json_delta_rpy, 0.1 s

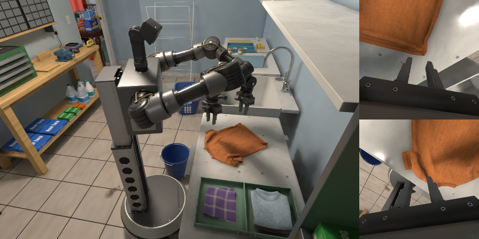R 405 -10 980, 0 -1 -100, 61 -80 0, 34. L 618 79 970, 0 0 -100, -43 90 0, 32. Base. Camera 206 -995 1713, 1 81 -58, 100 -5 -4

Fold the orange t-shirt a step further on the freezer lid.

{"right": {"position": {"x": 1.3, "y": 8.6, "z": -9.9}, "rotation": {"roll": 0.0, "pitch": 0.1, "yaw": -0.4}, "grip": 0.26}, "left": {"position": {"x": -3.6, "y": 3.0, "z": -9.8}, "rotation": {"roll": 0.0, "pitch": 0.0, "yaw": -0.2}, "grip": 0.24}}
